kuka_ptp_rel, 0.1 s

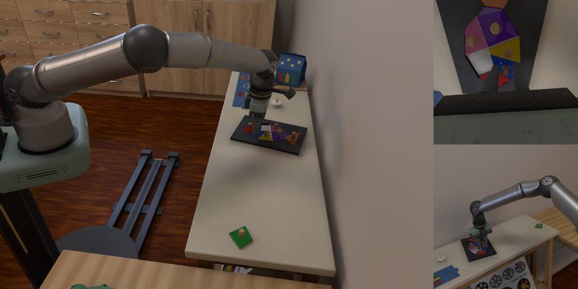R joints -139 -65 -123 75 -55 69 55, 658 -123 31, -1 0 -100, -57 -82 1, 25. Torso joints 477. Base. Camera 233 -899 621, 28 75 -60, 94 -34 0

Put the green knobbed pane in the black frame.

PTP_REL {A1 0.15, A2 0.52, A3 0.34, A4 0.00, A5 0.31, A6 0.51, A7 -0.12}
